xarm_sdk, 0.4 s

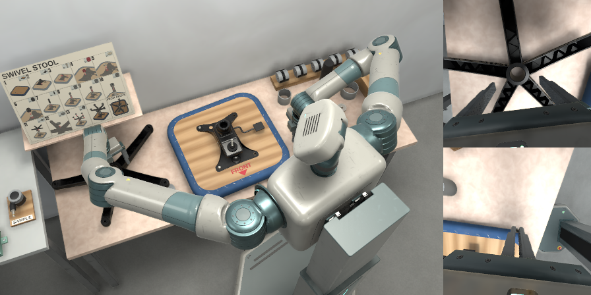R 373 -241 107, 0 0 -100, -98 20 0, 9. L 713 418 91, 0 0 -100, 1 -100 0, 122. Base. Camera -286 512 1784, 42 -26 -87, -58 -82 -4
right.set_servo_cartesian([373.4, -241.4, 106.8, 179.9, 0.0, -101.3])
right.set_gripper_position(62)
left.set_servo_cartesian([712.6, 418.2, 90.9, -180.0, 0.1, 0.5])
left.set_gripper_position(810)
base.move(0.0, 0.0, 0.0)

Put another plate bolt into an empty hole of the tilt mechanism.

right.set_servo_cartesian([423.8, -136.2, 107.2, 180.0, 0.2, -101.2])
right.set_gripper_position(2)
left.set_servo_cartesian([712.6, 418.6, 90.7, -180.0, 0.1, 0.5])
base.move(-0.1, 0.0, 0.0)
